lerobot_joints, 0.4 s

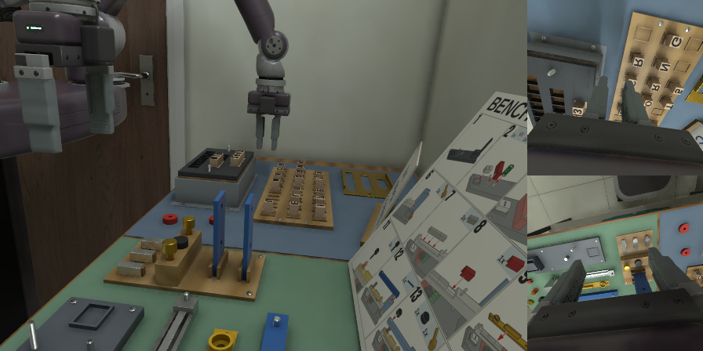R joints 10 -10 21 133 0 35 -10, 281 -226 199, 0 0 -100, -1 100 0, 94. L joints 11 28 24 98 1 31 -101, 440 259 92, -1 -1 -100, 100 1 -1, 24. Torso joints 700. Base. Camera 551 -617 292, -12 95 -30, 99 15 5
{"right_j1.pos": 9.6, "right_j2.pos": -9.5, "right_j3.pos": 21.4, "right_j4.pos": 133.4, "right_j5.pos": 0.1, "right_j6.pos": 34.8, "right_j7.pos": -10.1, "right_grip.pos": 100, "left_j1.pos": 10.8, "left_j2.pos": 27.7, "left_j3.pos": 24.3, "left_j4.pos": 97.6, "left_j5.pos": 0.9, "left_j6.pos": 30.8, "left_j7.pos": -101.1, "left_grip.pos": 25, "t1.pos": 699.8, "forward.pos": 0.0, "left.pos": 0.0, "turn_left.pos": 0.0}

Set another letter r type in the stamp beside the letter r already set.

{"right_j1.pos": 9.6, "right_j2.pos": -9.6, "right_j3.pos": 21.4, "right_j4.pos": 133.5, "right_j5.pos": 0.1, "right_j6.pos": 34.8, "right_j7.pos": -10.1, "right_grip.pos": 100, "left_j1.pos": 14.1, "left_j2.pos": 37.4, "left_j3.pos": 22.5, "left_j4.pos": 87.8, "left_j5.pos": 0.2, "left_j6.pos": 32.1, "left_j7.pos": -103.8, "left_grip.pos": 25, "t1.pos": 699.9, "forward.pos": -0.2, "left.pos": -0.1, "turn_left.pos": 0.0}
